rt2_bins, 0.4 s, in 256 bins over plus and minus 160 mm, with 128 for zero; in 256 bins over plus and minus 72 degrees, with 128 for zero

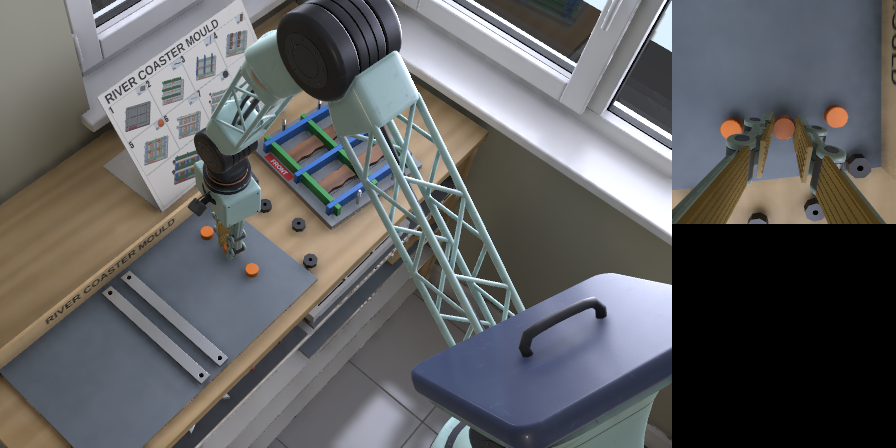R 731 -59 847, 0 0 -100, 97 -26 0, 26. Camera 72 567 2289, 30 -47 -83, -76 -65 9

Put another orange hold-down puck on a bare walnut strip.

0 120 76 156 128 128 127 254
